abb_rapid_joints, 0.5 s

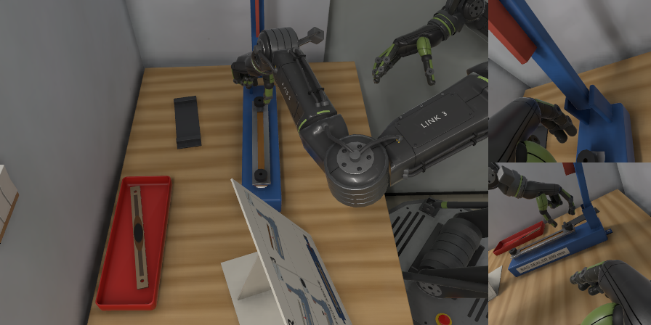R joints 1 15 -33 135 43 -68 54, 276 78 132, -34 81 -47, 94 34 -10, 96, tips 15 -12 123, 21 106 124, 4 106 125, -13 107 122, -28 104 102. L joints 54 62 -54 102 67 -61 13, 526 295 120, 0 0 -100, -93 37 0, 51, tips 15 -14 124, 24 -80 125, 7 -80 125, -10 -40 66, -21 -39 59. Torso joints 433. Base. Camera 25 915 839, 42 -47 -78, -78 -63 -5
T_ROB_R: MoveAbsJ [1.5,15.0,-33.2,135.1,43.1,-67.9,53.5], vmax, fine, tool0;
T_ROB_R: g_MoveTo 96.0;
T_ROB_R: Set_thumb [15.0,-12.0,123.1];
T_ROB_R: Set_index [21.1,105.7,124.2];
T_ROB_R: Set_middle [4.0,106.3,125.3];
T_ROB_R: Set_ring [-12.5,106.7,121.6];
T_ROB_R: Set_little [-28.1,104.4,102.2];
T_ROB_L: MoveAbsJ [54.5,61.9,-53.8,101.5,67.1,-60.9,13.5], vmax, fine, tool0;
T_ROB_L: g_MoveTo 50.6;
T_ROB_L: Set_thumb [15.3,-14.0,124.2];
T_ROB_L: Set_index [23.6,-79.5,125.1];
T_ROB_L: Set_middle [6.5,-79.7,125.1];
T_ROB_L: Set_ring [-9.8,-40.4,65.9];
T_ROB_L: Set_little [-21.4,-38.9,59.3];
Set_torso [433.4];
Set_base [0.0,0.0,0.0];

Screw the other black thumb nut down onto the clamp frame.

T_ROB_R: MoveAbsJ [1.4,15.0,-33.2,135.2,43.0,-67.8,53.5], vmax, fine, tool0;
T_ROB_R: Set_thumb [14.9,-12.0,123.1];
T_ROB_L: MoveAbsJ [53.5,68.0,-51.9,111.7,61.5,-65.5,30.5], vmax, fine, tool0;
T_ROB_L: g_MoveTo 60.5;
T_ROB_L: Set_thumb [15.2,-9.0,124.2];
T_ROB_L: Set_index [23.6,-84.5,125.1];
T_ROB_L: Set_middle [6.5,-84.7,125.1];
T_ROB_L: Set_ring [-9.9,-40.4,66.2];
T_ROB_L: Set_little [-21.0,-38.9,59.0];
Set_base [-0.1,0.0,0.0];
